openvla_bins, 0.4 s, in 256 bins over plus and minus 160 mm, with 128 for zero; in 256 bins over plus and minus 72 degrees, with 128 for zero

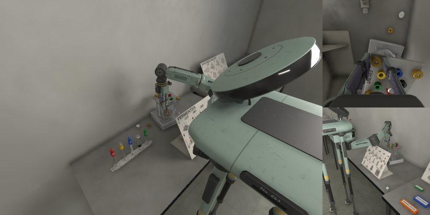R 10 -36 1075, 4 79 61, -67 -43 60, 32. Base. Camera 862, -4 -79 -61

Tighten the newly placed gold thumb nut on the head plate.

128 128 128 124 62 76 68 128 128 128
